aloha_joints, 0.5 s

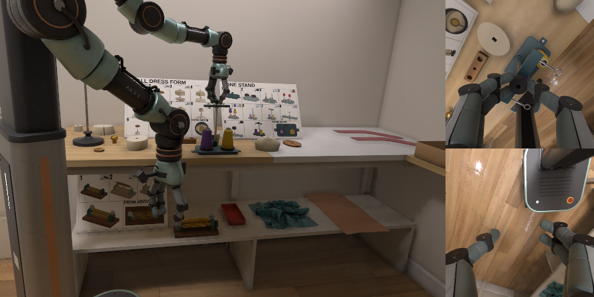R joints -43 2 97 2 -54 -90, 113 -247 766, 0 0 -100, 0 100 0, 59, tips 0 -39 145, 12 38 146, -12 38 146. L joints 44 -9 42 -6 -87 100, 622 150 973, -1 0 -100, 7 -100 0, 18, tips 0 18 145, 12 -17 146, -12 -18 146. Torso joints 914. Base. Camera -308 -862 1151, 67 69 -27, 73 -68 6
[0.770, -0.150, 0.736, -0.104, -1.519, 1.748, 0.15, 0.000, 0.018, 0.145, 0.012, -0.017, 0.146, -0.012, -0.018, 0.146, -0.750, 0.029, 1.700, 0.027, -0.951, -1.567, 0.47, 0.000, -0.039, 0.145, 0.012, 0.038, 0.146, -0.012, 0.038, 0.146, 0.914, 0.000, 0.000, 0.000]

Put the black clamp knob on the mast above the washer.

[0.745, -0.152, 0.773, -0.116, -1.527, 0.582, 0.03, 0.000, 0.008, 0.141, 0.012, -0.009, 0.143, -0.012, -0.009, 0.144, -0.751, 0.028, 1.701, 0.026, -0.951, -1.567, 0.47, 0.000, -0.039, 0.145, 0.012, 0.038, 0.146, -0.012, 0.038, 0.146, 0.914, 0.000, 0.000, 0.000]
